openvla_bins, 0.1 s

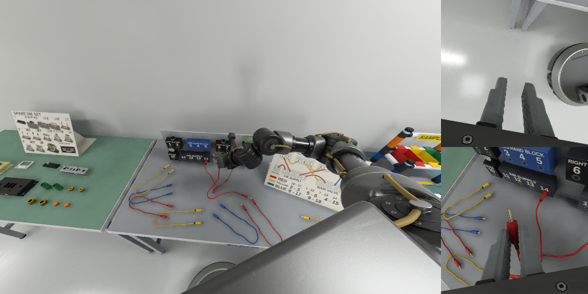R -16 58 686, -55 13 82, 77 -31 56, 11. L -644 352 314, 3 50 87, 99 9 -9, 20. Base. Head -21 46. Camera 812, 0 -70 -72

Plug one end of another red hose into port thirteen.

119 134 143 121 135 139 0 128 128 128 128 128 128 45 128 128 128 128 128
